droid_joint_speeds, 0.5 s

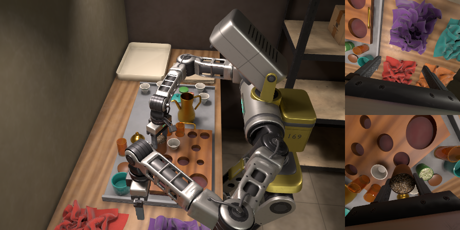R joints 84 20 -90 96 -96 89 -74, 424 -33 131, 1 0 -100, 50 86 0, 56. L joints 107 67 -96 103 -81 98 -144, 420 340 252, 0 0 -100, 0 100 0, 110. Torso joints 374. Base. Camera 274 881 1063, 8 -76 -65, -99 -10 0

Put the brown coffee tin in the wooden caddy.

[-0.10, -0.08, -0.08, 0.07, -0.12, -0.08, 0.17, 0.57, 0.00, 0.00, 0.00, 0.00, 0.00, 0.00, 0.00, 0.00, 0.000, 0.000, 0.000, 0.000]
